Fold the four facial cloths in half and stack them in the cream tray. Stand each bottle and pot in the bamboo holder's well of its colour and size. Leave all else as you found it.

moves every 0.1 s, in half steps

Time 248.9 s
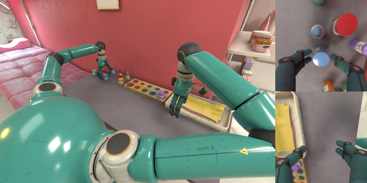C533 R539588351506600507438509422079t500451646i512547646m488547647e562556282 L428613478500600499568500573049t500534646i512467647m488467647e365565439

Lt500495500i500505500m500506500
Lt500495500i500505500m500506500
Lt500495500i500505500m500506500
Lt500494500i500505500m500506500
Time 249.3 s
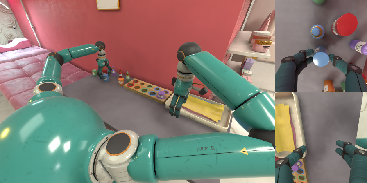C533 R539588351506600507438509422079t500451646i512547646m488547647e562556282 L429613478500600499568500573036t500527646i512473647m488474647e365565439

Lt500494500i500505500m500506500
Lt500500499i500505500m500503500
Lt500497499i500501500m500503499
Lt500493498i500503499m500505498
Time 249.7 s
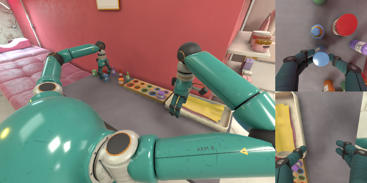C533 R539588351506600507438509422079t500451646i512547646m488547647e562556282 L428613478500600499568500573034t500527646i512476647m488476647e365565439

Lt500489497i500505498m500507497
Lt500489497i500506498
Lm500508498
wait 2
L500492500
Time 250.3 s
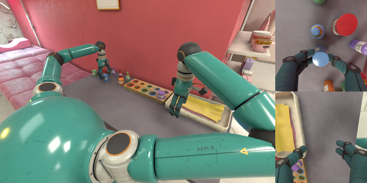C533 R539588351506600507438509422079t500451646i512547646m488547647e562556282 L429613478500600499568500573032t500525645i512476646m488476647e365565439

L500482500
L500474500e502484496
L501468498e503482497
L501460498e506492501
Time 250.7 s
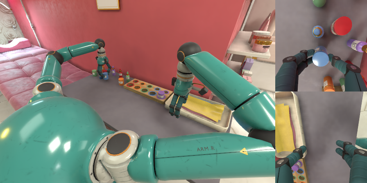C533 R539588351506600507438509422079t500451646i512547646m488547647e562556282 L429608478501600499568500573032t500525645i512476646m488476647e366562439

L503456497e512492503
L512454492e516488503
L524452486
L538460478
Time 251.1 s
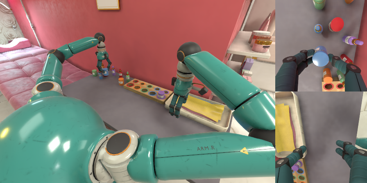C533 R539588351506600507438509422079t500451646i512547646m488547647e562556282 L431598476500600500568500573032t500525645i512476646m488476647e369560439

L553470469
L565484463
L565494461
L566500459
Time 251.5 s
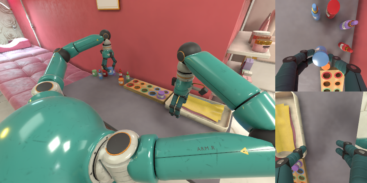C533 R539588351506600507438509422079t500451646i512547646m488547647e562556282 L444594469500600500568500573032t500525645i512476646m488476647e378559441

L569500458
L568500460
L568500460e554490502
L566500459
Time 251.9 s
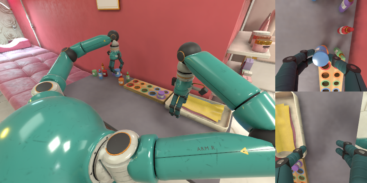C533 R539588351506600507438509422079t500451646i512547646m488547647e562556282 L458594460500600500568500573032t500525645i512476646m488476647e389558442

L567500457
L565502457
L564502458
L565502457
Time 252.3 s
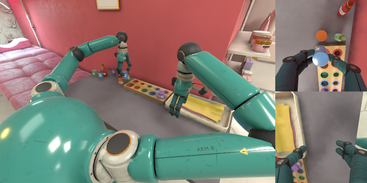C533 R539588351506600507438509422079t500451646i512547646m488547647e562556282 L471595452500600500568500573032t500525645i512476646m488476647e401557442

L566502455
L563504456
L563504456
L563502456
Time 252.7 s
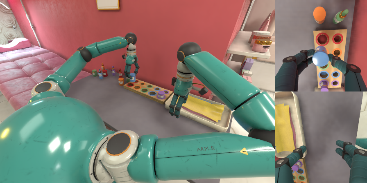C533 R539588351506600507438509422079t500451646i512547646m488547647e562556282 L486596441500600500568500573032t500525645i512476646m488476647e414557439

L566502455
L563504456
L563504456
L562502458
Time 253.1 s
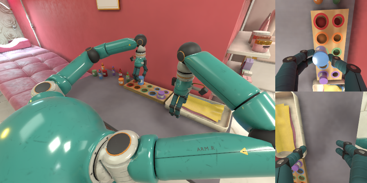C533 R539588351506600507438509422079t500451646i512547646m488547647e562556282 L500596432500600500568500573032t500525645i512476646m488476647e428557434

L562504459
L556508463
L548512465
L539518471
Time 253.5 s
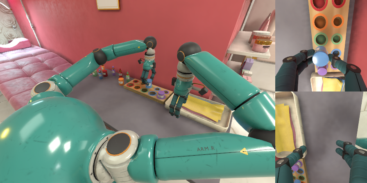C533 R539588351506600507438509422079t500451646i512547646m488547647e562556282 L512598423500600500568500573032t500525645i512476646m488476647e440557427

L531524479
L519528487
L512530492
L505526498
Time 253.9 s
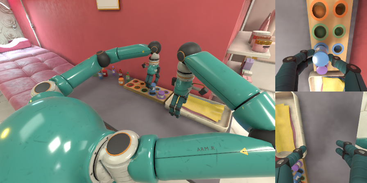C533 R539588351506600507438509422079t500451646i512547646m488547647e562556282 L517604420500600500568500573032t500525645i512476646m488476647e444560425

L501520498e497502503
L500510500
hold
hold
hold
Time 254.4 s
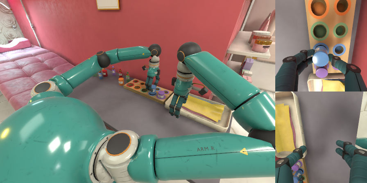C533 R539588351506600507438509422079t500451646i512547646m488547647e562556282 L517606420500600500568500573032t500525645i512476646m488476647e444560425

L500502500
hold
L500506500
L500508500
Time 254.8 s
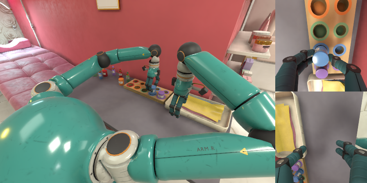C533 R539588351506600507438509422079t500451646i512547646m488547647e562556282 L517607420500600500568500573032t500525645i512476646m488476647e444561425

L500508500
L500508500
L500510500
L500510500
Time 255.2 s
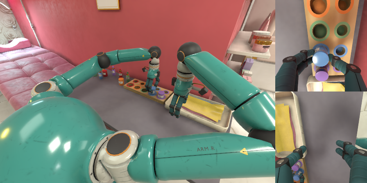C533 R539588351506600507438509422079t500451646i512547646m488547647e562556282 L517609420500600500568500573032t500525645i512476646m488476647e444562425

L500508500
L500508500
L500508500
L500508500
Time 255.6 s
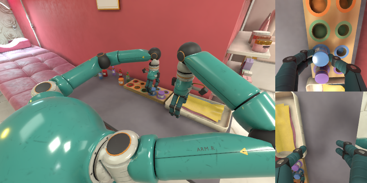C533 R539588351506600507438509422079t500451646i512547646m488547647e562556282 L518611420500600500568500573032t500525645i512476646m488476647e443563426

L500506500
L500504500
hold
hold
L498502499t500495499i500503499m500504499
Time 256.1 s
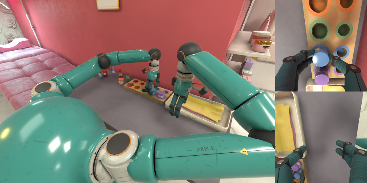C533 R539588351506600507438509422079t500451646i512547646m488547647e562556282 L518612420500600500568500573032t500525645i512476646m488476647e443563426

Lt500499500i500500501m500500501
Lt500501500i500498500m500498500
Lt500503500i500497500m500497500
Lt500504500i500496500m500496500
Lt500507500i500493500m500492500
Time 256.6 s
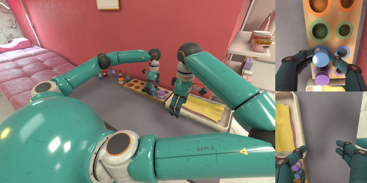C533 R539588351506600507438509422079t500451646i512547646m488547647e562556282 L517612420500600500568500573038t500528646i512473647m488473647e443563426

hold
hold
hold
hold
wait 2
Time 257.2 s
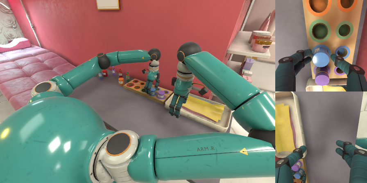C533 R539588351506600507438509422079t500451646i512547646m488547647e562556282 L517612420500600500568500573050t500534646i512467647m488467647e443563426

L502492501
L500484500
L500478500
L499474502
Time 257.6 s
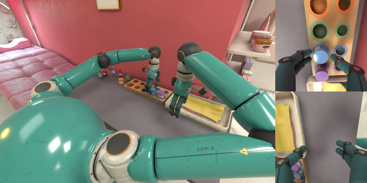C533 R539588351506600507438509422079t500451646i512547646m488547647e562556282 L517609420500600500568500573050t500534646i512467647m488467647e443562426

L500466500
L500460500
L497456501
L491454505
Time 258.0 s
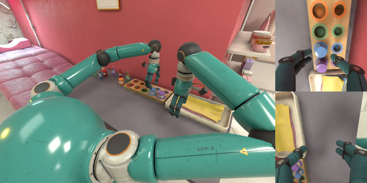C533 R539588351506600507438509422079t500451646i512547646m488547647e562556282 L517600420500600500568500573050t500534646i512467647m488467647e444558424

L478456514
L465466526
L452480535
L443492540
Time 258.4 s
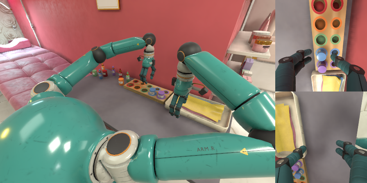C533 R539588351506600507438509422079t500451646i512547646m488547647e562556282 L509594426500600500568500573050t500534646i512467647m488467647e438554427

L437498544
L432500544
L431502546
L431500548e431492527
